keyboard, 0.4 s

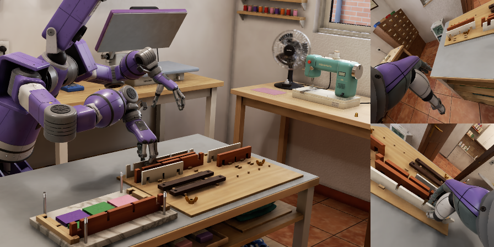R -103 603 1673, 0 100 0, 68 0 -74, 16, tips 15 31 124, 24 62 125, 6 62 125, -10 40 66. L -51 533 2161, 0 100 0, -98 0 21, 96, tips 15 12 123, 21 -106 124, 4 -106 125, -13 -107 122. Base. Camera 654, 1 27 96, 100 -4 0

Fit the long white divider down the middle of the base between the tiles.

R> f3 x5 thumb 0 4 0 index 0 -3 0 middle 0 -3 0
